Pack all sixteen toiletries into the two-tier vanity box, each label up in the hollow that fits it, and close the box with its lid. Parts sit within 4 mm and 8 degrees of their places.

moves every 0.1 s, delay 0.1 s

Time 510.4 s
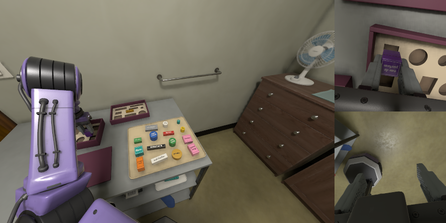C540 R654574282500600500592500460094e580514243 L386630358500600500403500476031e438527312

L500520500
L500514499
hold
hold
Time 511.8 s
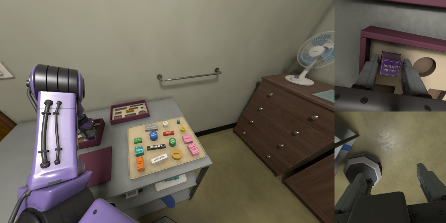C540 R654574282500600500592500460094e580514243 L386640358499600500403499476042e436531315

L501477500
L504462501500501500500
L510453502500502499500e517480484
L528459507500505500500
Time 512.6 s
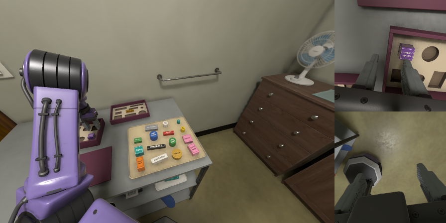C540 R654574282500600500592500460094e580514243 L398623361499600500402499482042e447523309

L569504517499508499500
L569504517500508499500e535503497
L570505517500508500500
L570504517500508500500
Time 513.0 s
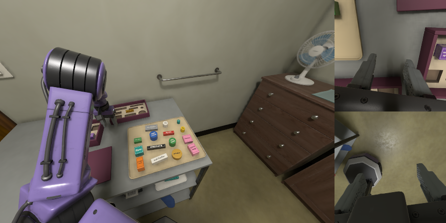C540 R654574282500600500592500460094e580514243 L421623367500600500400500491050e459522307

L570504517500508500500
L570504517500509499500
L570505517500509499500
L570504518500508499500e528513500
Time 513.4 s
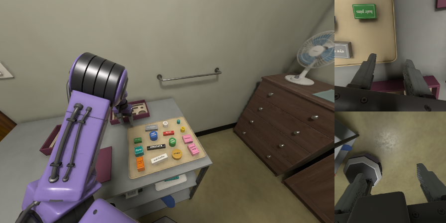C540 R654574282500600500592500460094e580514243 L444625372499600500400499500050e469524306

L570505518500508499500e528516501
L570504518500508499500
L570505517500508500500
L570506517500508500500
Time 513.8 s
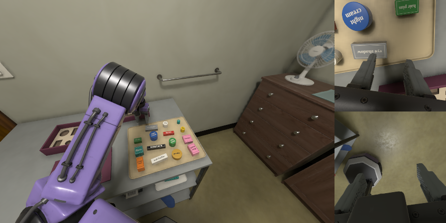C540 R654574282500600500592500460094e580514243 L466626378499600500400499510050e478529306

L568507517500508500500e512520509
L563511516500508499500
L556514514500507499500
L541517510501505499500
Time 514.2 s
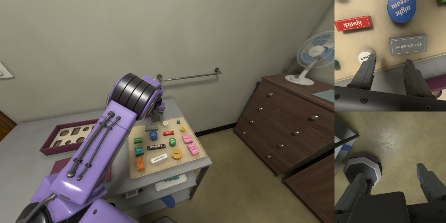C540 R654574282500600500592500460094e580514243 L489629384499600499402499519050e484536309

L526518507
L513513503501502499500
hold
hold
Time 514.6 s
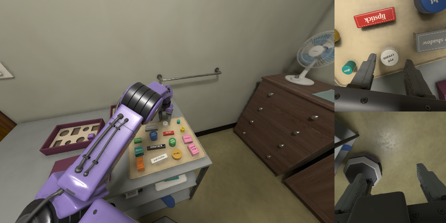C540 R654574282500600500592500460094e580514243 L500634386500600500403500523050e486543312

L500501500500500500500
hold
hold
hold
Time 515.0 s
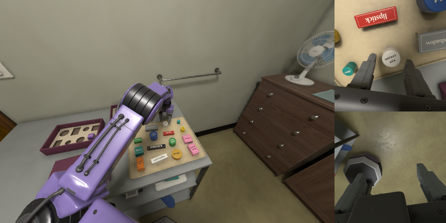C540 R654574282500600500592500460094e580514243 L500635386500600500403500524050e486543312

L499506500
L498513499
L498519499
L499519500
L499515500
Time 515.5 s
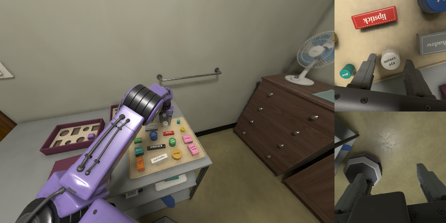C540 R654574282500600500592500460094e580514243 L500639386500600500403500524050e486545313

L500509500
L500504500
hold
hold
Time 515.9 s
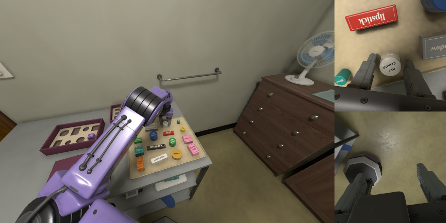C540 R654574282500600500592500460094e580514243 L500642386500600500403500524050e486547314

L500500500500500500480
hold
hold
hold
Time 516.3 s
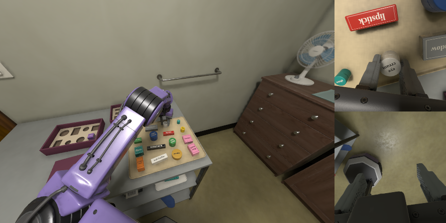C540 R654574282500600500592500460094e580514243 L500642386500600500403500524034e486547314

L500498500
L500489500
L498477500
L493463500
L484455498500501500500
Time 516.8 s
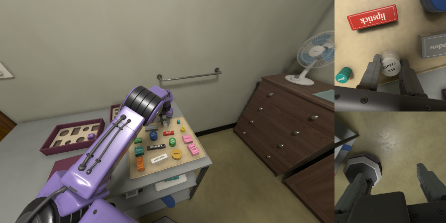C540 R654574282500600500592500460094e580514243 L500639386500600500403500524034e486545313

L466459497e487471489
L448470495500502500500e482472491
L434483494499502500500e477476495
L429491494499503500500
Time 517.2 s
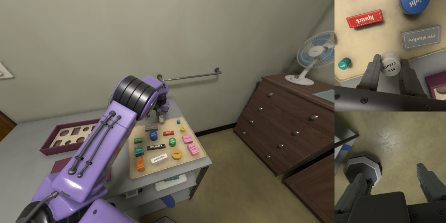C540 R654574282500600500592500460094e580514243 L488626385500600500403500525034e480534309

L427495494
L427497494500503500500
L427497493
L427498493500503501500
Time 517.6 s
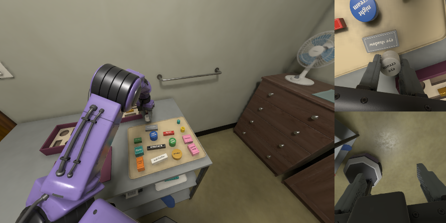C540 R654574282500600500592500460094e580514243 L465624384500600500404500528034e470529310

L427498494500503501500e468493504
L427498494e467495504
L426498494500502500500e466497505
L427497493500502500500e463498504
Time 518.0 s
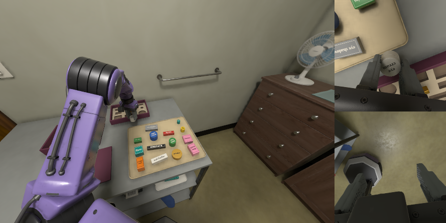C540 R654574282500600500592500460094e580514243 L444623382500600500405500531034e462527311

L427497494500503500500
L427497493500503501500
L427498493500503501500
L427497494
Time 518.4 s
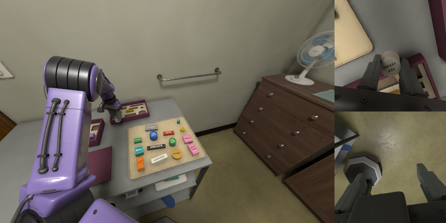C540 R654574282500600500592500460094e580514243 L420622380501600500406501533034e449526313

L427498494500502501500
L426498494500502501500
L426499494500503500500e459518503
L427500493500503500500
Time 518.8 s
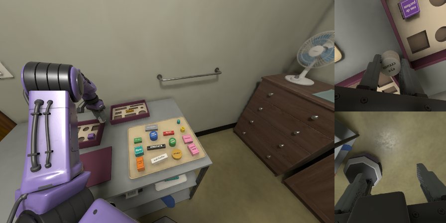C540 R654574282500600500592500460094e580514243 L393621378500600500407500536034e431531314

L432504494
L440509494500502501500
L455514496
L471516497501501501500
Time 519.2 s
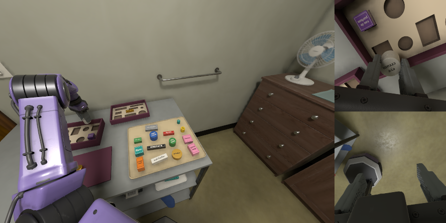C540 R654574282500600500592500460094e580514243 L372623376501600499408501539034e419539315

L485512499
hold
hold
hold
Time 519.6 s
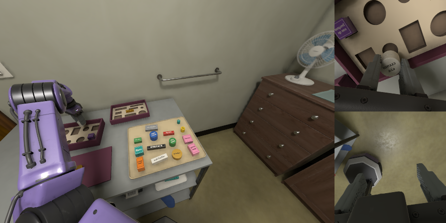C540 R654574282500600500592500460094e580514243 L366627375500600500408500539034e416542315

hold
L501513500
L501524500
L501530499
L500526500
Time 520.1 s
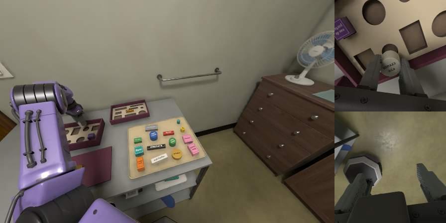C540 R654574282500600500592500460094e580514243 L366630376500600500408500539034e416543316

L500519500
L500513500
L500507499
hold
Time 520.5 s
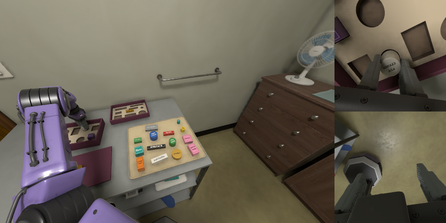C540 R654574282500600500592500460094e580514243 L366638376500600500408500539034e415547317

hold
L500500500
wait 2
L501505500
L500509500500500500512
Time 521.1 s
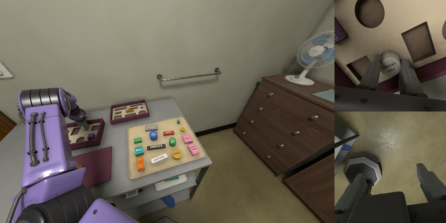C540 R654574282500600500592500460094e580514243 L366638375500600500408500539034e415547317

L500510500
hold
hold
L500498499
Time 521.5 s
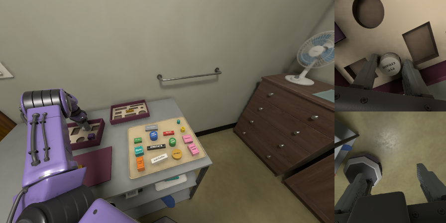C540 R654574282500600500592500460094e580514243 L367641376500600500408500539046e415549317

L500489499
L501478499
L506464498499502500500
L514457495498505500500
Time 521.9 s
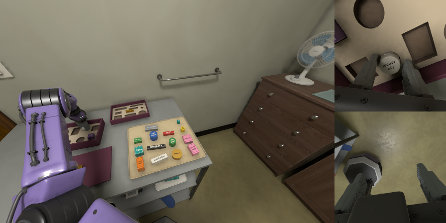C540 R654574282500600500592500460094e580514243 L367637375500600500408500539046e415545316

L530461488498509501500
L546473480497512501514e537456487
L558486474497515502500
L564494472496516502500
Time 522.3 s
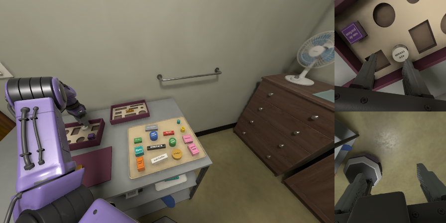C540 R654574282500600500592500460094e580514243 L374626373499600499411500546059e421535313

L566499472496516502500
L566502472496516502500
L566503471496516502500
L566503471496516502500
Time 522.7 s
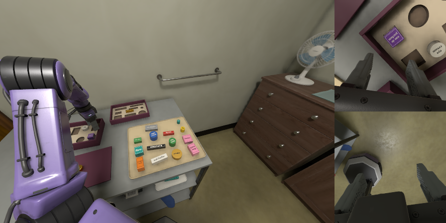C540 R654574282500600500592500460094e580514243 L395625364496600496421499561060e436523308

L566503472496516503500
L566502472497516503500e544484479
L566503472497516503500e544486478
L565502472497516502500e542489476
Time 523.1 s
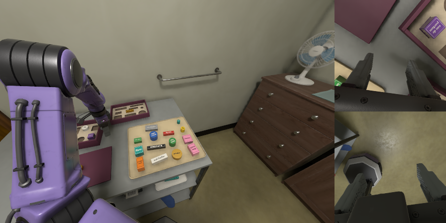C540 R654574282500600500592500460094e580514243 L416626355491599493433499574060e449517301

L565503472497516502500
L565503472497516503500
L565504473497516503500
L565506473498516503500
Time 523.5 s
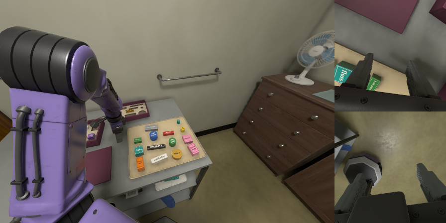C540 R654574282500600500592500460094e580514243 L439626345486599492449499586060e466513291

L560509475498515503500
L553513478498513502500
L539517484498510501500e513503496
L526518490e505504505
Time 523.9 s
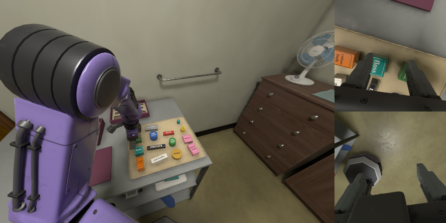C540 R654574282500600500592500460094e580514243 L458629337481598493464499593060e475513285

L513514495499503500500e501503507
L506508498
hold
hold
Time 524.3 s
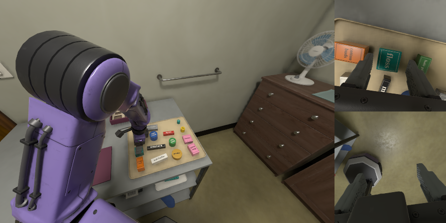C540 R654574282500600500592500460094e580514243 L463633335480598493468500595060e476514286

hold
hold
L499508500
L499515499
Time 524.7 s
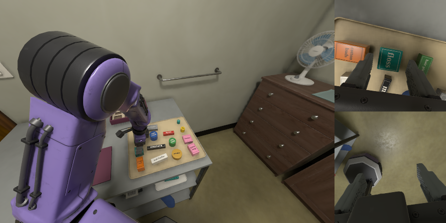C540 R654574282500600500592500460094e580514243 L463634335480598493468500595060e476514286

L499520499
L499519499
L500514500
L500509500
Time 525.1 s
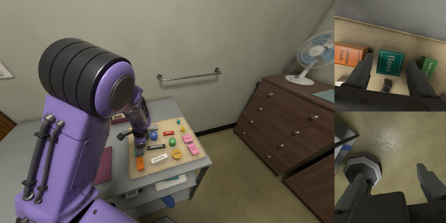C540 R654574282500600500592500460094e580514243 L463639335480598493468500595060e477517290

L500505500
hold
hold
L500500500500500500480
